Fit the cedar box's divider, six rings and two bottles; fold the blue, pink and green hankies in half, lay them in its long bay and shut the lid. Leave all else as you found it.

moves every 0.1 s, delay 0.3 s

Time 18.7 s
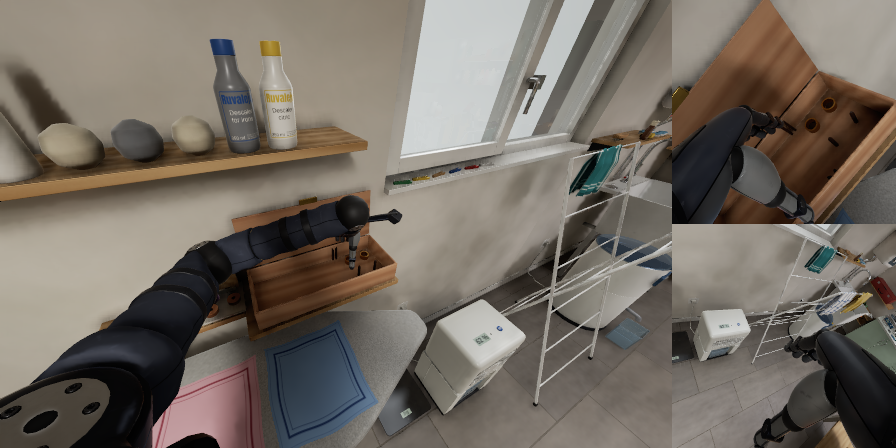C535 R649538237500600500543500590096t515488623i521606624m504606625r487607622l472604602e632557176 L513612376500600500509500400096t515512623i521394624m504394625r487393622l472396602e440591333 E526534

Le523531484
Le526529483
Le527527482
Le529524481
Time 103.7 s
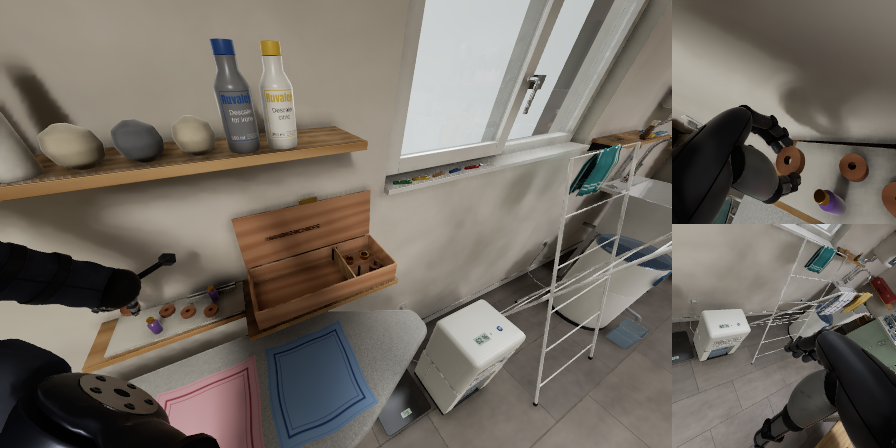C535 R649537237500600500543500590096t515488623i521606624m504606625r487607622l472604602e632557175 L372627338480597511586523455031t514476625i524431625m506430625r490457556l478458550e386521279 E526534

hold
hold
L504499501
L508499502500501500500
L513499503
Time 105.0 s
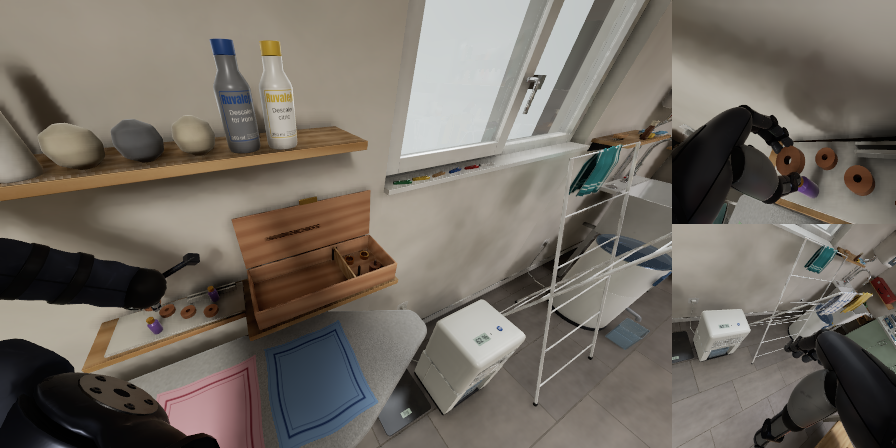C535 R649537237500600500543500590096t515488623i521606624m504606625r487607622l472604602e632557176 L389624342478597514582526449031t514476625i524431625m506430625r490457556l478458550e384526282 E526534

L537499510500507500500
L536500511500508500500
L536501511500509499500
L537500511500510499500
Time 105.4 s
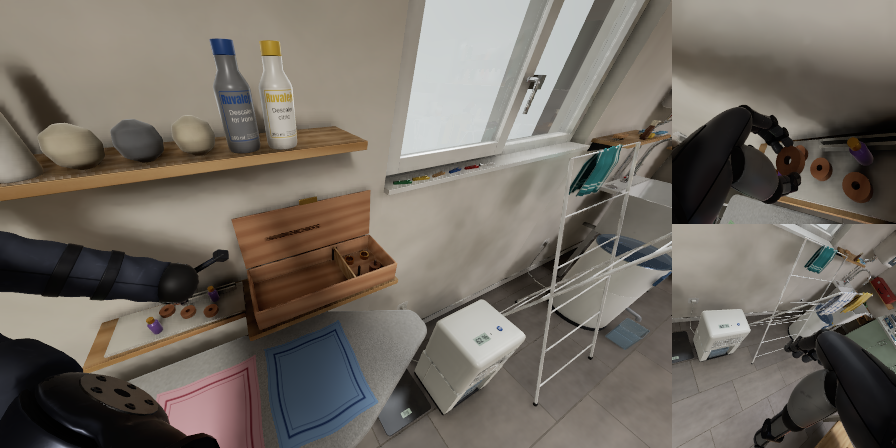C535 R649537237500600500543500590096t515488623i521606624m504606625r487607622l472604602e632557175 L405623346479596515578526443031t514476625i524431625m506430625r490457556l478458550e382537288 E526534

L537500511500510500500t502486496m500508497
L536500511500510500500
L536500511500510500500
L537500511501510500500
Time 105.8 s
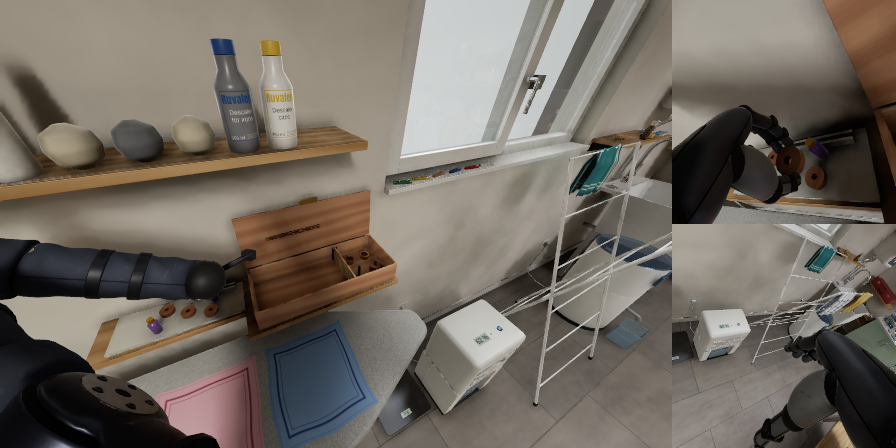C535 R649537237500600500543500590096t515488623i521606624m504606625r487607622l472604602e632557175 L421623351481597518569526433031t514476624i524431625m506430625r490457556l478458550e382552294 E526534

L537501511501509500500
L537500511500509500500
L537500512500510500500
L536501512499509499500
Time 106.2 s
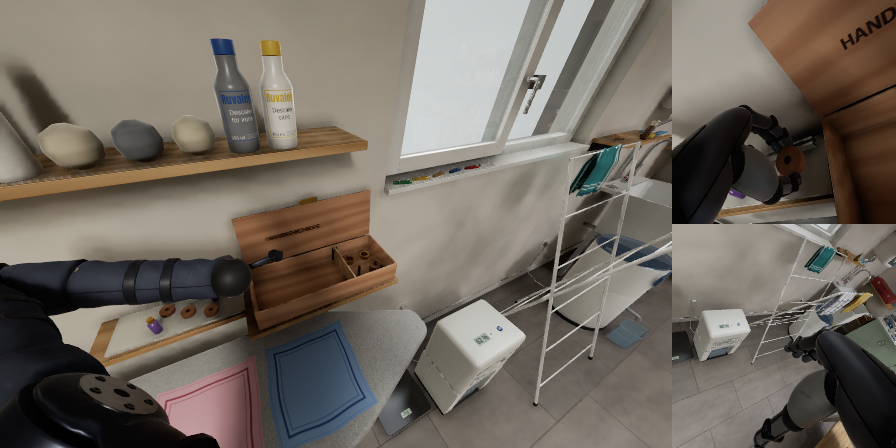C535 R649537237500600500543500590096t515488623i521606624m504606625r487607622l472604602e632557175 L435623355484597520560526424031t515476624i524431625m506430625r490457556l478458550e384567299 E526534

L536501513499509499500
L536500514498509499500
L536500514497508499500
L535500514497508499500
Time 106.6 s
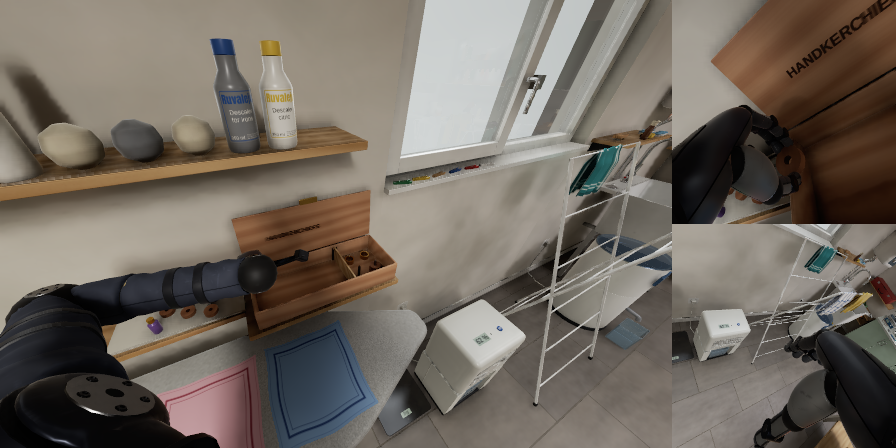C535 R649537237500600500543500590096t515488623i521606624m504606625r487607622l472604602e632557175 L451623360487597521549525417031t515476624i524431625m506431625r490457556l478458550e393585305 E526534

L535501513497508499500
L536501513498508499500
L536501514498508499500
L535500514497508498500
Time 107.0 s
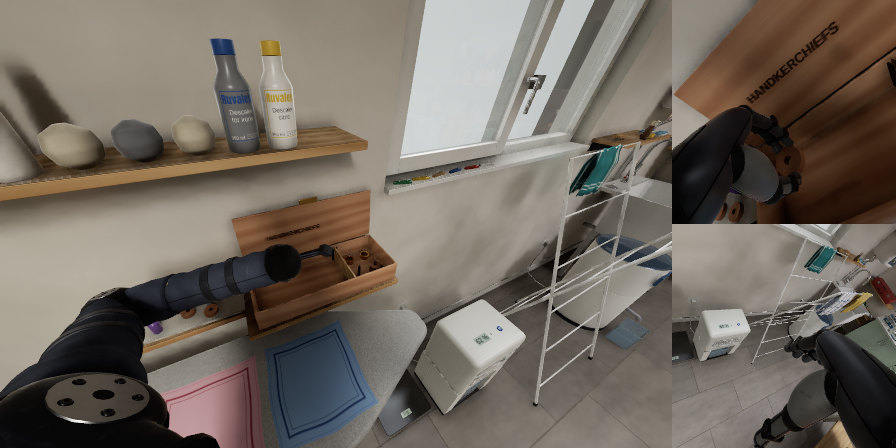C535 R649537237500600500543500590096t515488623i521606624m504606625r487607622l472604602e632557175 L467623366490598518538521410031t515476624i524431625m506431625r490457556l478458550e405596312 E526534

L536500514497508498500
L536500514497508499500t500486497i500506499m500507498
L535500514497508499500
L535501514497508499500e527499512
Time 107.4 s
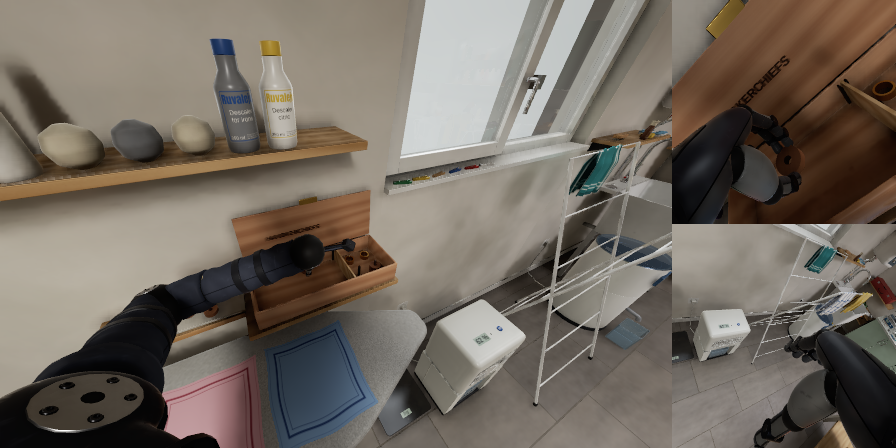C535 R649537237500600500543500590096t515488623i521606624m504606625r487607622l472604602e632557175 L483624372494599515528516405031t515476624i524431625m506431625r490457556l478458550e417600319 E526534

L536500514497508499500e527498511
L536500514497508499500e529498510
L535500514498507499500e528497509
L535500514498507498500
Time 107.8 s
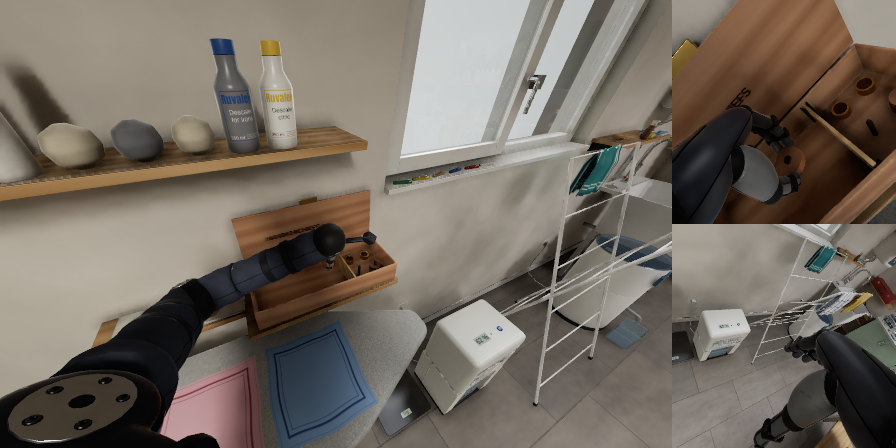C535 R649537237500600500543500590096t515488623i521606624m504606625r487607622l472604602e632557175 L499624378496599510516511402031t515476624i524431625m506430625r490457556l478458550e430601324 E526534

L534500513497508498500
L532501513498506499500
L530502513499504499500
L527504512
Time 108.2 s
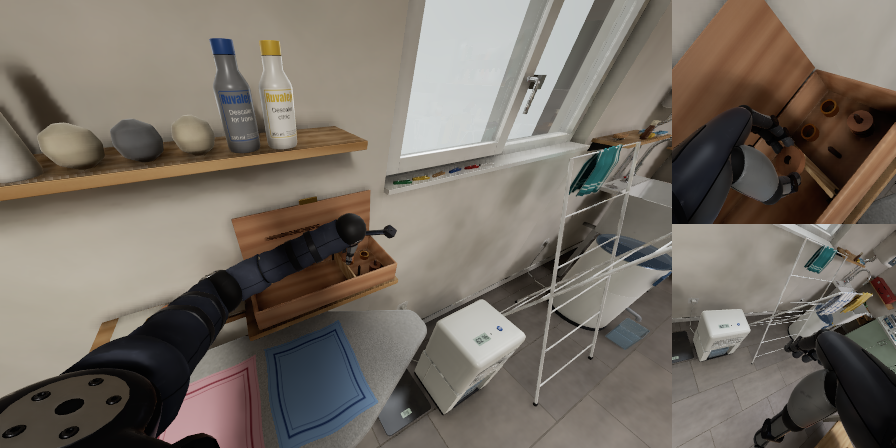C535 R649537237500600500543500590096t515488623i521606624m504606625r487607622l472604602e632557175 L514624384499600506505506400031t515476624i524431625m506430625r490457556l478458550e443600329 E526534

L524505511500501500500
L521505509
L517505508
L513506506
